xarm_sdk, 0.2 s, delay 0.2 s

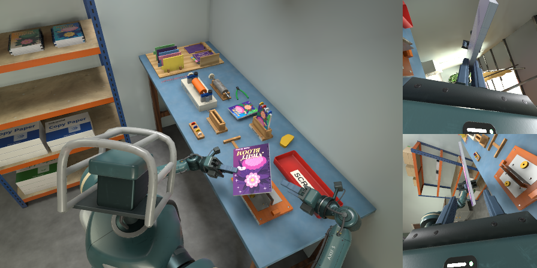R 530 -141 1092, 1 95 -32, 51 -28 -81, 56. L 481 62 1016, 32 -89 33, -47 16 87, 8. Base. Camera -50 -375 1898, 45 55 -71, 78 -63 0
right.set_servo_cartesian([530.0, -140.7, 1091.9, -111.4, -28.9, 10.2])
right.set_gripper_position(436)
left.set_servo_cartesian([480.8, 61.8, 1016.1, 69.0, -21.6, 27.8])
left.set_gripper_position(58)
base.move(0.0, 0.0, 0.0)

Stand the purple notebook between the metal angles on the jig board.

right.set_servo_cartesian([533.8, -112.6, 1090.8, -105.2, -27.5, 11.3])
left.set_servo_cartesian([476.5, 56.9, 1017.8, 67.8, -22.0, 27.7])
left.set_gripper_position(0)
base.move(0.1, 0.1, 0.0)
